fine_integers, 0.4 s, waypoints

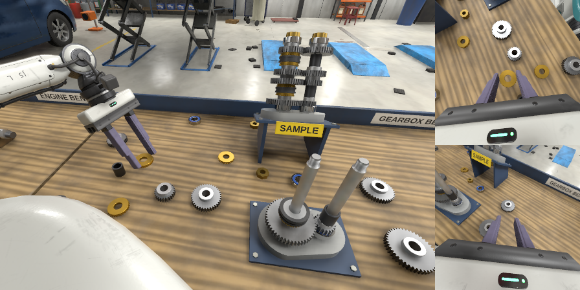R 591 -178 146, 36 63 -68, 87 -50 0, 37. L 319 468 70, 10 -44 -89, -97 -23 0, 49. Base. Head 40 40. Camera 135 55 455, 58 49 -65, 65 -76 0
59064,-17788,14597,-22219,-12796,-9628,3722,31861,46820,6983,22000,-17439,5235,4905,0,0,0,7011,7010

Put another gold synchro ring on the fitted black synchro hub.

59061,-17802,14596,-22216,-12795,-9630,3722,35131,33449,16085,22218,-17085,5319,3910,1,0,-3,7007,7011
